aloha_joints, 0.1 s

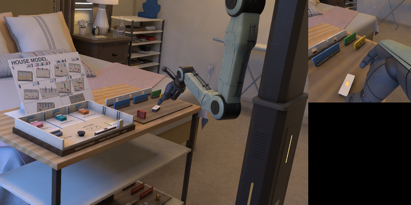R joints 28 -3 108 -8 -59 56, 558 -239 76, 49 16 -86, 31 -95 0, 49, tips 20 9 148, 19 103 150, 8 53 89, -13 48 79. Torso joints 725. Base. Camera -541 1330 658, 57 -77 -30, -78 -61 10
[0.486, -0.060, 1.891, -0.142, -1.027, 0.973, 0.43, 0.020, 0.009, 0.148, 0.019, 0.103, 0.150, 0.008, 0.053, 0.089, -0.013, 0.048, 0.079, 0.725, 0.000, 0.000, 0.000]

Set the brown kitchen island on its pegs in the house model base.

[0.485, -0.063, 1.885, -0.147, -1.016, 0.976, 0.43, 0.020, 0.010, 0.148, 0.020, 0.102, 0.150, 0.008, 0.053, 0.088, -0.013, 0.049, 0.079, 0.725, 0.000, 0.000, 0.000]
